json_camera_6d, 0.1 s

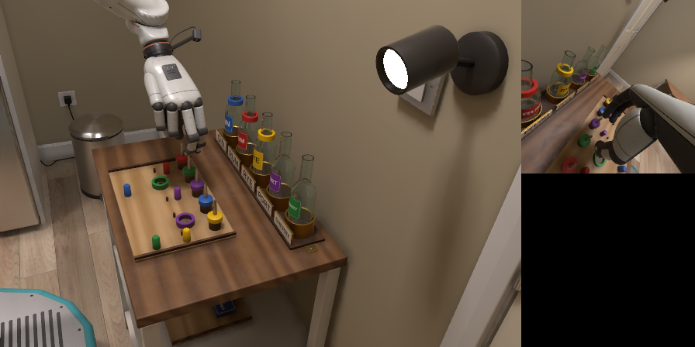R -177 -80 1086, -5 83 55, 52 49 -70, 54, tips 21 29 177, 34 104 178, 9 104 178, -14 57 94, -30 55 85. Base. Camera 690, 5 -83 -56
{"arm": {"position": [-0.177, -0.080, 1.086], "rotation": [0.854, -0.253, 0.454, 0.517, 0.493, -0.699], "gripper": 0.054, "thumb": [0.021, 0.029, 0.177], "index": [0.034, 0.104, 0.178], "middle": [0.009, 0.104, 0.178], "ring": [-0.014, 0.057, 0.094], "little": [-0.030, 0.055, 0.085]}, "base": [0.000, 0.000, 0.000]}

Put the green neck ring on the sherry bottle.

{"arm": {"position": [-0.217, -0.052, 1.097], "rotation": [0.913, -0.170, 0.370, 0.402, 0.517, -0.755], "gripper": 0.054, "thumb": [0.021, 0.029, 0.177], "index": [0.034, 0.104, 0.178], "middle": [0.009, 0.104, 0.178], "ring": [-0.014, 0.057, 0.093], "little": [-0.030, 0.055, 0.084]}, "base": [0.000, 0.000, 0.000]}
